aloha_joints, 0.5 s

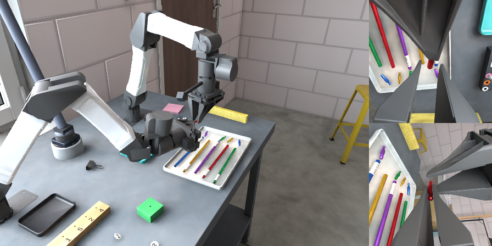R joints 45 38 108 -49 64 90, 384 189 117, 31 94 -11, 8 9 99, 7. L joints 8 18 84 79 90 78, 393 213 124, -1 0 -100, -94 33 1, 24. Camera 740 -556 581, -40 78 -49, 89 45 0
[0.131, 0.306, 1.459, 1.383, 1.575, 1.364, 0.32, 0.788, 0.670, 1.882, -0.863, 1.110, 1.565, 0.09]

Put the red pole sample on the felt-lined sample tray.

[0.114, 0.531, 1.197, 1.433, 1.597, 0.681, 0.37, 0.766, 0.632, 2.069, -1.029, 1.093, 1.589, 0.00]
